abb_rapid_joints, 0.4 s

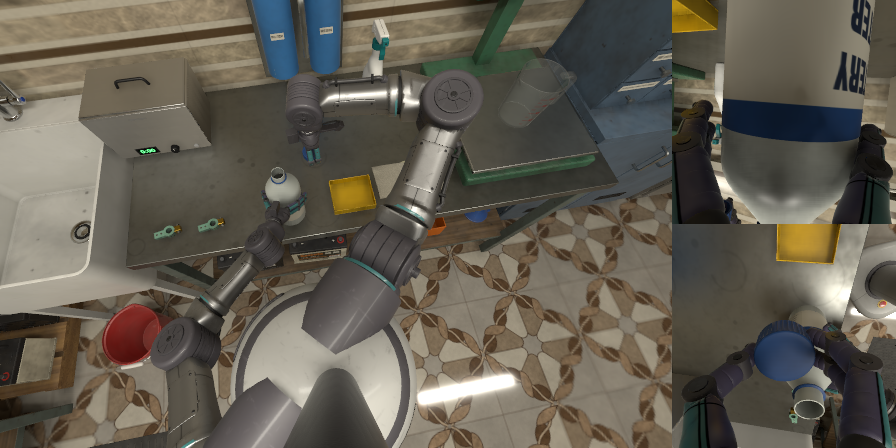R joints 169 72 12 120 -81 -81 -110, 275 -328 238, 9 -8 -99, -79 60 -12, 27, tips 0 -20 95, 8 18 97, -8 18 96. L joints 58 -12 85 76 9 34 148, 305 -247 129, 42 -80 -42, 89 46 0, 83, tips 0 55 94, 8 -49 97, -8 -50 96. Torso joints 376. Camera 12 -46 788, 21 -30 -93, -82 -57 0
T_ROB_R: MoveAbsJ [169.5,72.1,12.4,119.8,-81.0,-80.7,-109.7], vmax, fine, tool0;
T_ROB_R: g_MoveTo 26.6;
T_ROB_R: Set_thumb [0.0,-19.6,95.1];
T_ROB_R: Set_index [7.6,18.4,96.6];
T_ROB_R: Set_middle [-7.6,18.3,96.3];
T_ROB_L: MoveAbsJ [58.2,-11.8,85.1,76.4,8.6,33.9,148.3], vmax, fine, tool0;
T_ROB_L: g_MoveTo 83.2;
T_ROB_L: Set_thumb [0.0,54.7,93.9];
T_ROB_L: Set_index [7.6,-49.2,96.6];
T_ROB_L: Set_middle [-7.6,-49.7,96.4];
Set_torso [375.5];

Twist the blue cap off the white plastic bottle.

T_ROB_R: MoveAbsJ [159.7,101.8,35.6,125.6,-102.5,-105.8,-80.0], vmax, fine, tool0;
T_ROB_R: g_MoveTo 11.9;
T_ROB_R: Set_thumb [0.0,13.5,75.1];
T_ROB_R: Set_index [7.6,-10.3,82.5];
T_ROB_R: Set_middle [-7.6,-8.7,83.3];
T_ROB_L: MoveAbsJ [57.3,-6.3,85.3,86.0,6.6,38.1,149.0], vmax, fine, tool0;
T_ROB_L: Set_thumb [0.0,64.8,86.0];
T_ROB_L: Set_index [7.6,-63.0,88.3];
T_ROB_L: Set_middle [-7.6,-62.6,88.1];
